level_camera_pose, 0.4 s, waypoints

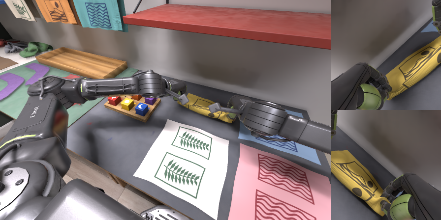R 249 378 345, 8 96 26, 28 -28 92, 0, tips 16 47 121, 21 60 125, 5 58 124, -12 55 122, -27 57 109. L 65 378 437, 18 96 23, -58 29 -76, 0, tips 15 -53 119, 21 -57 125, 4 -54 123, -12 -53 121, -28 -55 109. Base. Head 25 45. Camera 426, 0 71 71, 100 0 0
R562595336508596526528472592000t500500500i500500500m500500500r500500500l500500500 L516595359518596523442529424000t500500500i500500500m500500500r500500500l500500500 B500500500 E500500

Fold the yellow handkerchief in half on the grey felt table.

R560599331506598517528482594000t502519490i499484493m500494497 L514599354512598515441519422000t504486492i499516493m500503499r500499500
